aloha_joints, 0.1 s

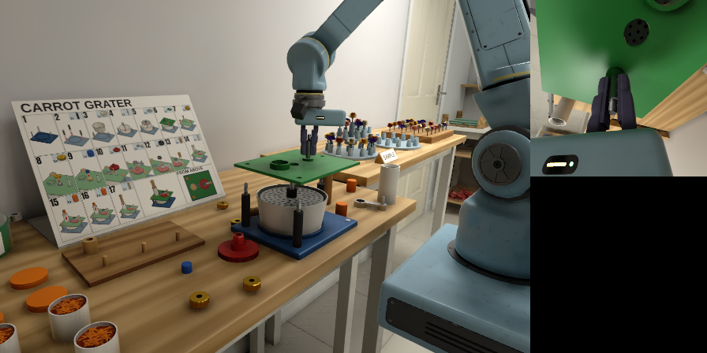R joints 24 19 37 123 -24 51 60, 441 54 169, -4 6 -100, 81 59 0, 9. Torso joints 507. Camera -3 691 328, 64 -72 -28, -75 -67 2
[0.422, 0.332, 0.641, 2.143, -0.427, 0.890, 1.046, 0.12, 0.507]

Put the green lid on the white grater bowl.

[0.392, 0.322, 0.651, 2.181, -0.409, 0.857, 1.082, 0.01, 0.507]
